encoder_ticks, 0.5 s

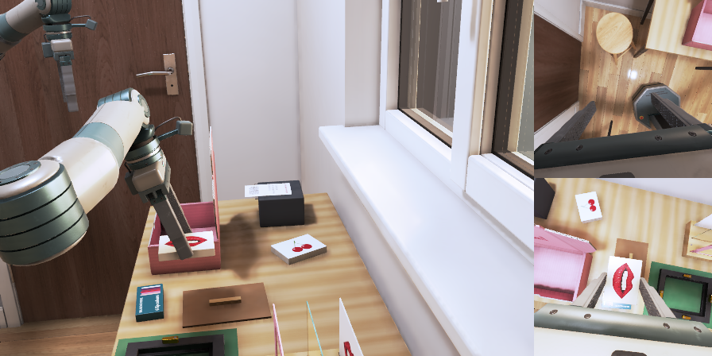R joints 104 55 -91 122 -96 93 -98, 574 -298 890, 29 -10 -95, -27 -96 1, 74. L joints 126 61 -92 114 119 -109 58, 458 347 1044, 0 0 -100, 0 -100 0, 128. Torso joints 529. Base. Camera 359 -1220 1352, 36 87 -35, 92 -40 -5
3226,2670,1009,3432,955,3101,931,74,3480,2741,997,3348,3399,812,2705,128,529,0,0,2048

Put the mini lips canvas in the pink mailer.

3211,2434,996,3364,949,3107,1128,70,3480,2742,997,3349,3399,813,2706,128,529,0,0,2048
